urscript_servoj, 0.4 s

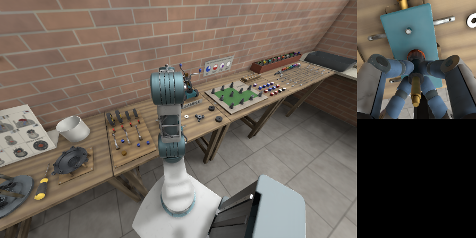R joints 44 5 -1 119 0 63 126, 377 -344 999, 0 0 -100, -100 -8 0, 18, tips 0 -19 156, 18 0 157, 0 18 157, -19 0 157. Torso joints 585. Base. Head -54 46. Camera -13 98 1558, 40 -56 -72, -81 -59 0
servoj([0.7742, 0.0802, -0.0252, 2.0700, 0.0001, 1.0922, 2.2050])
rq_move(227)
set_thumb([0.000, -0.019, 0.156])
set_index([0.018, 0.000, 0.157])
set_middle([0.000, 0.018, 0.157])
set_ring([-0.019, 0.000, 0.157])
set_torso([0.585])
set_base([0.000, 0.000, 0.0000])
set_head([-0.9459, 0.8104])

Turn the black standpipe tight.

servoj([0.7736, 0.0812, -0.0246, 2.0688, 0.0000, 1.0946, 2.2106])
rq_move(187)
set_thumb([0.000, -0.036, 0.157])
set_index([0.036, 0.000, 0.157])
set_middle([0.000, 0.035, 0.157])
set_ring([-0.036, 0.000, 0.157])
